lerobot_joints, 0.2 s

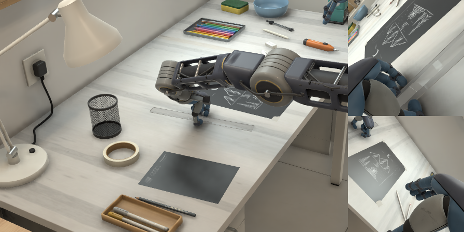R joints 15 3 -19 136 67 22 -94, 548 -286 242, 0 0 -100, 100 0 0, 81, tips 13 -10 103, 18 89 104, 3 90 105, -11 90 102. L joints -1 87 16 26 23 68 -88, 848 -32 -4, -11 -2 -99, -12 99 0, 17, tips 14 -18 90, 14 -59 91, 5 -37 62, -8 -34 56. Torso joints 499. Camera 126 1160 876, 48 -70 -52, -84 -53 -7
{"right_j1.pos": 15.4, "right_j2.pos": 2.8, "right_j3.pos": -19.2, "right_j4.pos": 136.4, "right_j5.pos": 67.2, "right_j6.pos": 22.5, "right_j7.pos": -93.9, "right_grip.pos": 100, "right_thumb_x.pos": 12.5, "right_thumb_y.pos": -10.3, "right_thumb_z.pos": 103.3, "right_index_x.pos": 17.8, "right_index_y.pos": 89.0, "right_index_z.pos": 104.3, "right_middle_x.pos": 3.3, "right_middle_y.pos": 89.6, "right_middle_z.pos": 105.3, "right_ring_x.pos": -10.6, "right_ring_y.pos": 89.9, "right_ring_z.pos": 102.2, "left_j1.pos": -1.4, "left_j2.pos": 87.3, "left_j3.pos": 16.2, "left_j4.pos": 26.0, "left_j5.pos": 23.3, "left_j6.pos": 68.1, "left_j7.pos": -87.8, "left_grip.pos": 21, "left_thumb_x.pos": 14.2, "left_thumb_y.pos": -18.2, "left_thumb_z.pos": 89.6, "left_index_x.pos": 14.3, "left_index_y.pos": -58.5, "left_index_z.pos": 90.6, "left_middle_x.pos": 5.3, "left_middle_y.pos": -36.6, "left_middle_z.pos": 62.2, "left_ring_x.pos": -8.2, "left_ring_y.pos": -33.9, "left_ring_z.pos": 55.7, "t1.pos": 499.5}

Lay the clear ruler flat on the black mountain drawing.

{"right_j1.pos": 15.4, "right_j2.pos": 2.7, "right_j3.pos": -19.2, "right_j4.pos": 136.3, "right_j5.pos": 67.0, "right_j6.pos": 22.5, "right_j7.pos": -93.6, "right_grip.pos": 100, "right_thumb_x.pos": 12.5, "right_thumb_y.pos": -10.3, "right_thumb_z.pos": 103.3, "right_index_x.pos": 17.8, "right_index_y.pos": 89.0, "right_index_z.pos": 104.3, "right_middle_x.pos": 3.3, "right_middle_y.pos": 89.6, "right_middle_z.pos": 105.3, "right_ring_x.pos": -10.6, "right_ring_y.pos": 89.9, "right_ring_z.pos": 102.2, "left_j1.pos": -1.5, "left_j2.pos": 87.9, "left_j3.pos": 16.1, "left_j4.pos": 26.1, "left_j5.pos": 23.2, "left_j6.pos": 68.0, "left_j7.pos": -88.1, "left_grip.pos": 23, "left_thumb_x.pos": 13.0, "left_thumb_y.pos": -14.5, "left_thumb_z.pos": 90.7, "left_index_x.pos": 14.3, "left_index_y.pos": -54.5, "left_index_z.pos": 91.6, "left_middle_x.pos": 5.3, "left_middle_y.pos": -36.2, "left_middle_z.pos": 62.5, "left_ring_x.pos": -8.2, "left_ring_y.pos": -33.8, "left_ring_z.pos": 55.2, "t1.pos": 499.0}
